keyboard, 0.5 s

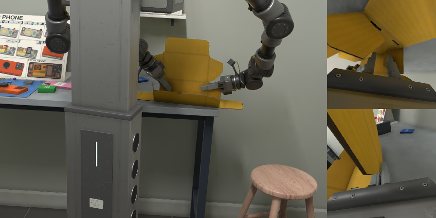R 196 447 1685, -95 28 16, 17 1 99, 3. L 36 449 1672, 59 77 25, -39 0 92, 28. Base. Camera 495, 2 31 95, 100 -5 0

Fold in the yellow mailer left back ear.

R> x3 L> a46 r57 s4 i10 e19 j2
